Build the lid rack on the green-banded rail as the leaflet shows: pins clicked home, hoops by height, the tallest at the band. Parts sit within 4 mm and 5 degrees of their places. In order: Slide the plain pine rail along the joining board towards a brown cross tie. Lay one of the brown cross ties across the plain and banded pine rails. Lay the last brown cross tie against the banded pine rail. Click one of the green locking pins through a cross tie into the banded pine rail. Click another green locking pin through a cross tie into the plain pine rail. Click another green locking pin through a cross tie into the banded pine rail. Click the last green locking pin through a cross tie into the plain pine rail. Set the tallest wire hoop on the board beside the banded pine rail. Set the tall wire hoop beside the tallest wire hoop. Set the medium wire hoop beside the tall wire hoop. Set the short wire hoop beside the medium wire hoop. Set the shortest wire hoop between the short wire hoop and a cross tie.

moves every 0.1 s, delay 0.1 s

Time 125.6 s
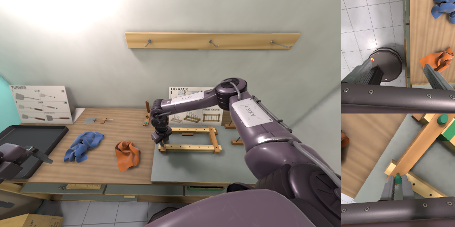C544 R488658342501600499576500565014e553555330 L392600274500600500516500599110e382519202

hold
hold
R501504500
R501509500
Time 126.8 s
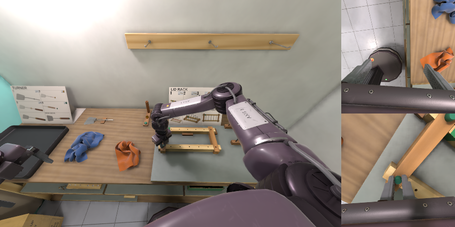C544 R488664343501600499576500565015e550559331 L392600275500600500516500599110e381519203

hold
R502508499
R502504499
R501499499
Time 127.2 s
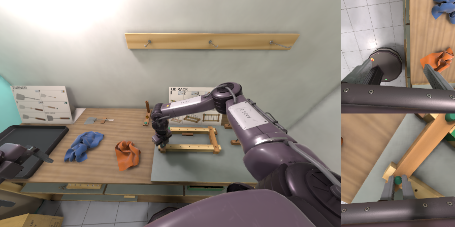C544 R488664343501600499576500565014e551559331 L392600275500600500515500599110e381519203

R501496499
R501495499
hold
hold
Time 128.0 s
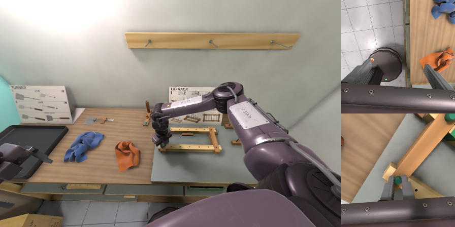C544 R488664342501600499576500565014e552559330 L392599274500600500516500599110e381519202

hold
hold
hold
hold
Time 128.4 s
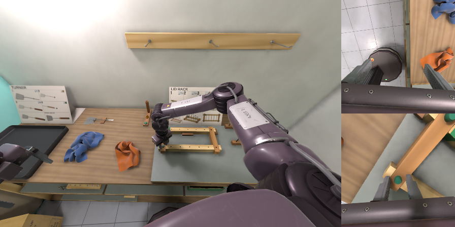C544 R488664342501600500576500565032e552559330 L392600274500600500516500599110e381519202

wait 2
R502489499e499493501
R505478498e505486501
R523480494e524486499
R543488489
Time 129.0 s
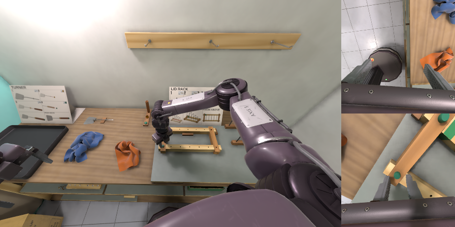C544 R490658341500600500576500565032e554555330 L392600274500600500516500599110e382520202

R556495487
R559498486
R560500485
R560500485
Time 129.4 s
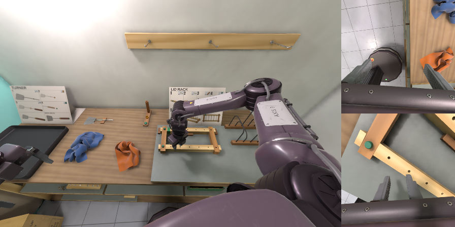C544 R514656336500600500576500565032e575553327 L392600274500600500516500599110e381520202

R559500485e551497470 Le501498503
R559500485e549498466
R560500484e548501458
R560500485
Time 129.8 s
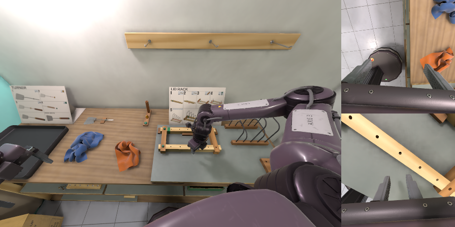C544 R540656330500600500576500565032e599552313 L392600274500600500516500599110e381519202

R560500485
R560500485
R559500484
R559500485e521509440
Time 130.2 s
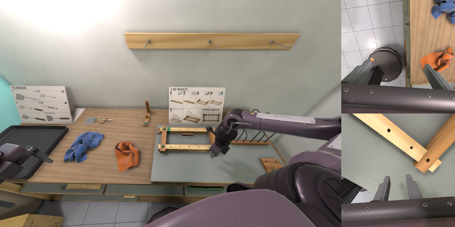C544 R566657324500600500576500565032e618554289 L392600275500600500516500599110e381519202

R559499485e515507442
R559500485e509504447
R560500485
R559500485
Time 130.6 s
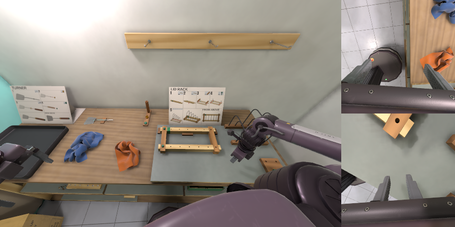C544 R592657319500600500576500564032e626557263 L392600275500600500516500599110e381519203

R559500485
R559499485e498498473
R559499485e498498479
R557499485e498496486
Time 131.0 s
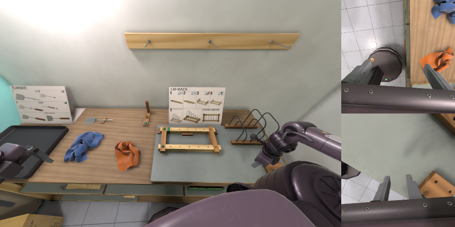C544 R619656313500600500576500565032e626555248 L392599275500600500516500599110e381519203

R553499486e499497493
R545501488
R531504491
R517505495
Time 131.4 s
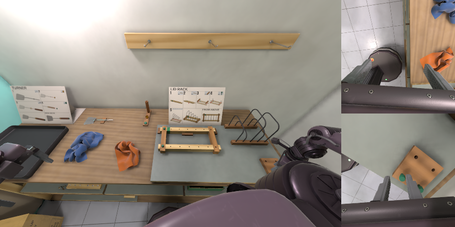C544 R640657308500600500576500564032e625554244 L392599275500600500516500599110e381519203

R507504498
hold
R499499499
hold
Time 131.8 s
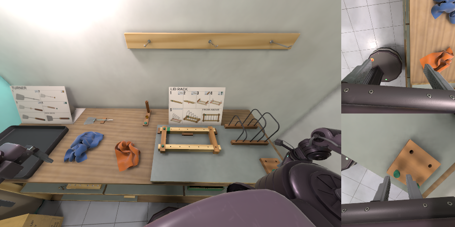C544 R643659307500600500576500565032e625554245 L392599275500600500516500599110e381519203

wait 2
R498499499
R498499498
hold
R499499499
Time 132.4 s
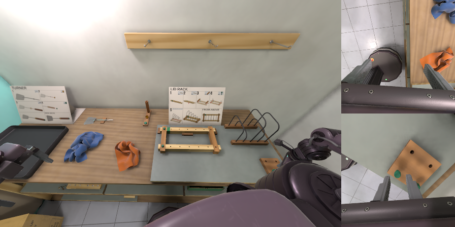C544 R643659307500600500576500565032e625554245 L392599275500600500516500599110e381519203

hold
hold
R499505500
R498512500
R498513500
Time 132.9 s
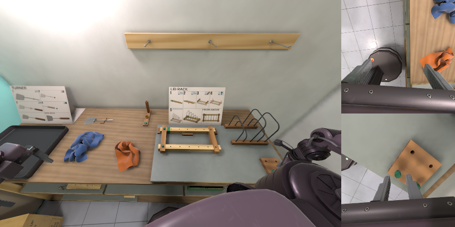C544 R643660307500600500576500565032e625554245 L392599275500600500516500599110e381519203

R500511499501500500468
R500506499
hold
R499499499500500500500
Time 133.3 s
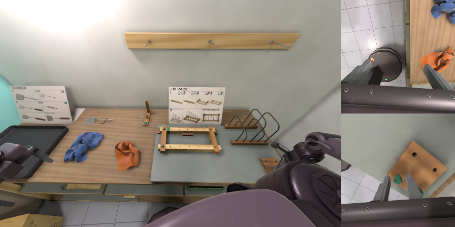C544 R643665307500600500576500565032e625555247 L392599275500600500516500599110e381519203

hold
hold
R500498499
R500490499
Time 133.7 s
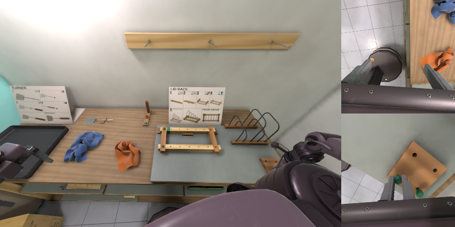C544 R643665307500600500576500565014e625555247 L392599275500600500516500599110e381519203

R500482498
R500474498e499496490
R497470501
R485474514
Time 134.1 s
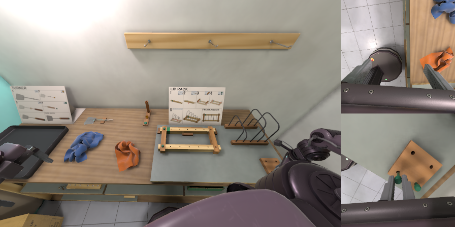C544 R643658307500600500576500565014e625553244 L392599275500600500516500599110e381519203

R472483527
R464492536
R461498540e503507536
R461500540e501507538
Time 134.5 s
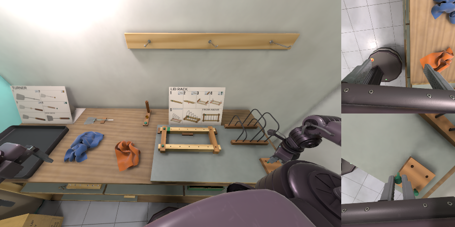C544 R632650318500600500576500565014e626552250 L392599275500600500516500599110e381519203

R461499539e499503542
R460499539e496500545
R460499539e492502546
R460500540
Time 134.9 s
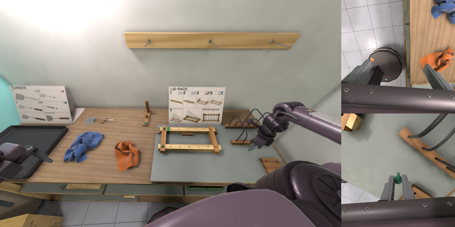C544 R614650335500600500576500565014e625554268 L392599275500600500516500599110e381519202

R460499540
R460500539
R460499540
R461499539
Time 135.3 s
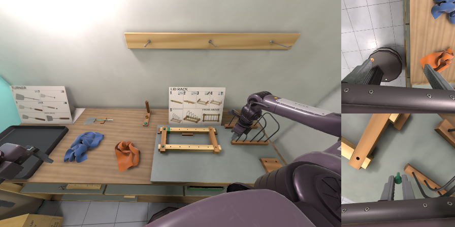C544 R597650353500600500576500564014e618553288 L392600275500600500516500599110e381519202

R461499538
R465499534
R470499529
R478499520e477498524
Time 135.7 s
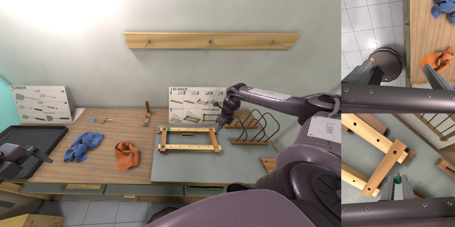C544 R580651370500600500576500565014e606553306 L392599274500600500516500599110e381519202

R486499513
R494498506
hold
hold
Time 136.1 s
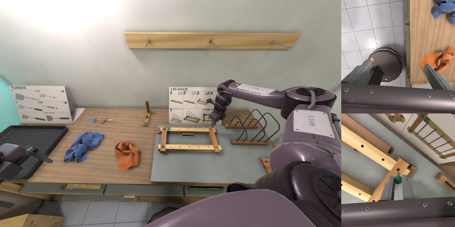C544 R573650376500600500576500565014e599553313 L392599274500600500516500599110e381519202

hold
hold
R501499499
hold
hold
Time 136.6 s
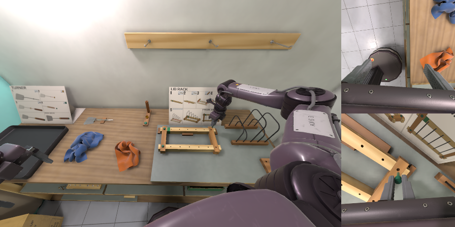C544 R573651377500600500576500565014e599553313 L392599274500600500516500599110e381519202

R500499499
hold
R499500499
R499505499
R499511499
R499512498
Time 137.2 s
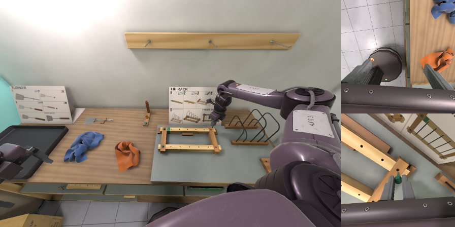C544 R573652377500600500576500565014e599553313 L392599274500600500516500599110e381519202

R499510498
R500508499
R500507499
R500504499
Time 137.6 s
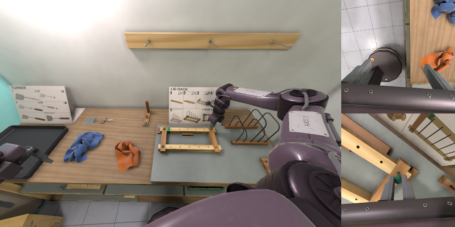C544 R573657377500600500576500565014e598555314 L392599274500600500516500599110e381519202

hold
hold
R500503498
R500508499
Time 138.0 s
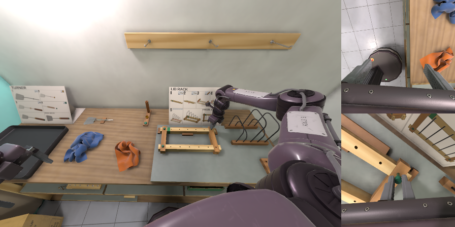C544 R573658377500600500576500565014e597555314 L392599274500600500516500599110e381519202

R500510499
R500512499
R500513499
R500514499
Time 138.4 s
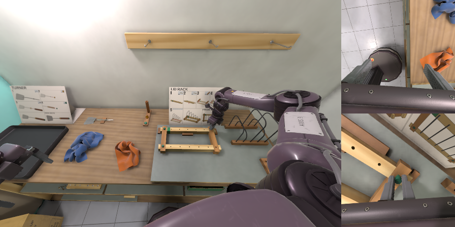C544 R573661377500600500576500564014e596557316 L392600275500600500516500599110e381519202

R500516499
R500515499
R500513499
hold
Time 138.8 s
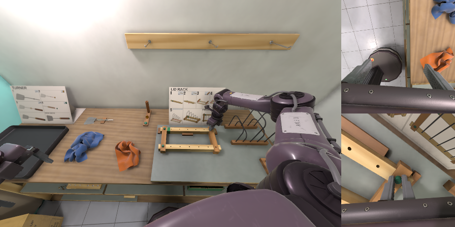C544 R573664378500600500577499564014e595558317 L392600275500600500516500599110e381519203

hold
hold
R500508498
R500504498
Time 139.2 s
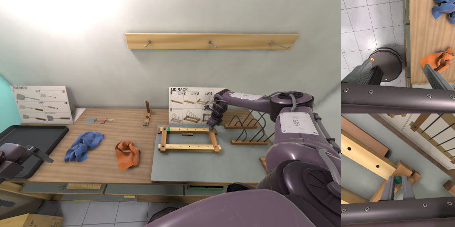C544 R573664378501600501576499564014e595559318 L392600275500600500516500599110e381519204

R500499498
R500496498
R500495498
hold
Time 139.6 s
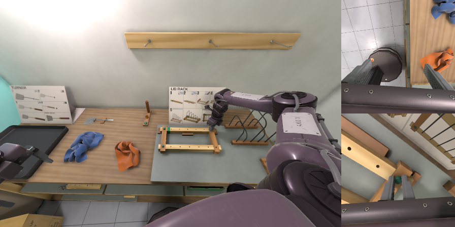C544 R573664376500600500576500565014e596558315 L392599274500600500516500599110e381519202

hold
hold
hold
R500500499
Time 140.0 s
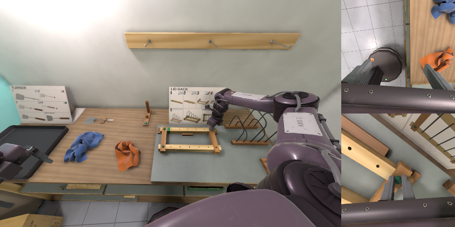C544 R573663376500600500576500565014e596558315 L392599274500600500516500599110e381519202

R500502499500500500518
hold
hold
hold
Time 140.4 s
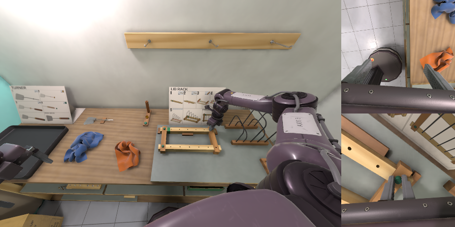C544 R573664377500600500576500565014e596558315 L392599274500600500516500599110e381519202

hold
hold
hold
hold
R500488499
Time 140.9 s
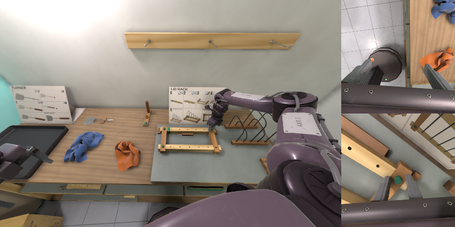C544 R573664377500600500576500565032e596558315 L392599274500600500516500599110e381519202

R501478495
R507479478
R514487459
R519494447
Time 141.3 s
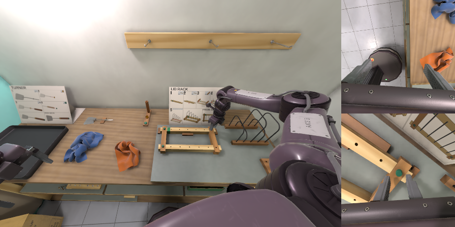C544 R575657373500600500576500565032e601555311 L392600274500600500516500599110e381519201

R521498443
R524500444
R527500446
R533500451e521499450
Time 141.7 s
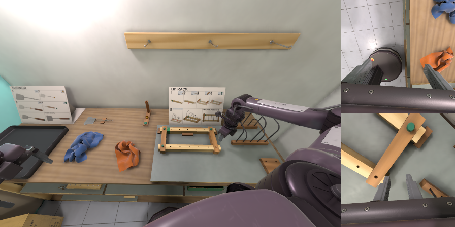C544 R584656350500600501576499565032e617554292 L392599274500600500516500599110e381519202

R540500455e517501449 Le500502502
R546500461e511499452
R550500468e507497458
R553500472e504496466
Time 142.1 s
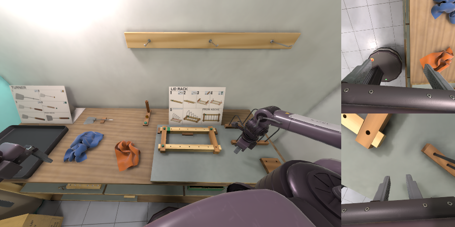C544 R602656330500600500576499565032e625553269 L392599275500600500516500599110e381519202

R554500475e502496471
R555500476e500495477
R556500476e500495481
R556499476e499496487
